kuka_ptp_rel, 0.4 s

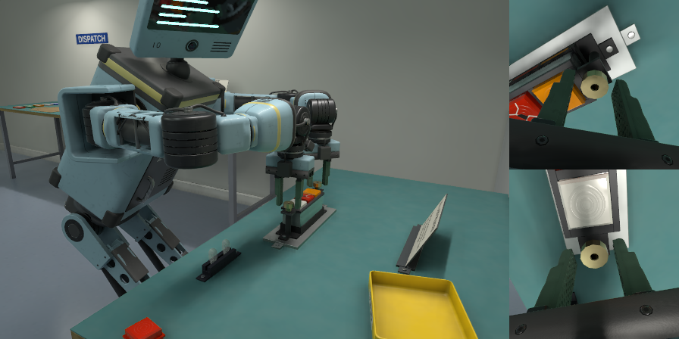R joints 124 33 -91 104 92 -90 -9, 496 -129 101, 0 -1 -100, 99 -16 0, 39. L joints 119 19 -85 87 87 -94 11, 544 59 101, 0 0 -100, 83 55 0, 39. Torso joints 338. Base. Camera 668 -997 442, -28 92 -28, 96 29 0

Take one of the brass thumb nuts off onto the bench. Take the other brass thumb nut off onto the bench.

R: PTP_REL {A1 0.46, A2 0.00, A3 -0.56, A4 -0.01, A5 0.26, A6 0.41, A7 47.42}
L: PTP_REL {A1 0.55, A2 -0.02, A3 -0.70, A4 0.09, A5 0.38, A6 0.37, A7 -46.82}
